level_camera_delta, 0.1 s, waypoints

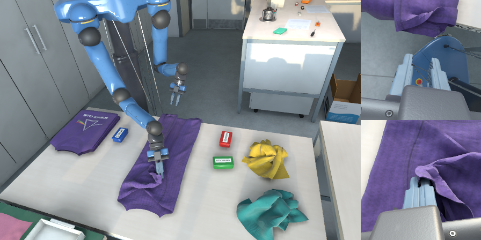R -162 878 685, 8 71 -70, -99 0 -12, 2. L -107 858 1236, -30 87 -39, -93 -18 33, 25. Base. Camera 1713, -5 63 78, 100 8 0

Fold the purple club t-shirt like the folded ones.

R499501500500500500510 L500499499 B500500500
